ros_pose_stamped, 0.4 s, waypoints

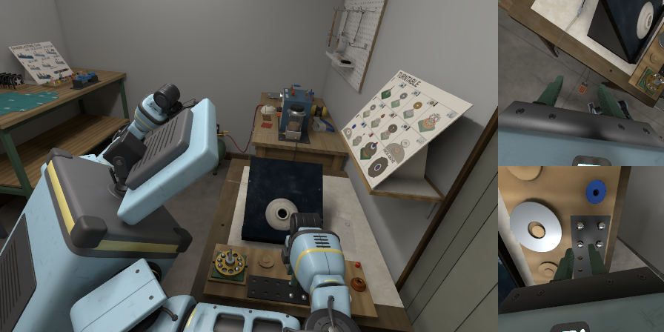R 505 -282 61, -1 0 -100, -52 -85 1, 28. L 484 272 281, 38 -19 -91, -42 -91 1, 65. Base. Camera 26 -569 756, 58 64 -51, 77 -63 8
right_pose: {position: {x: 0.5049, y: -0.2815, z: 0.0610}, orientation: {x: 0.962, y: -0.273, z: -0.002, w: 0.003}}
right_gripper: {position: 0.0278}
left_pose: {position: {x: 0.4840, y: 0.2718, z: 0.2806}, orientation: {x: 0.953, y: -0.211, z: 0.212, w: 0.050}}
left_gripper: {position: 0.0647}
base: {forward: 0.0000, left: 0.0000, turn_left: 0.000}

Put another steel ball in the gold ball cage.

right_pose: {position: {x: 0.5059, y: -0.2819, z: 0.0585}, orientation: {x: 0.963, y: -0.270, z: -0.003, w: 0.002}}
left_pose: {position: {x: 0.4841, y: 0.2720, z: 0.2804}, orientation: {x: 0.953, y: -0.211, z: 0.213, w: 0.052}}
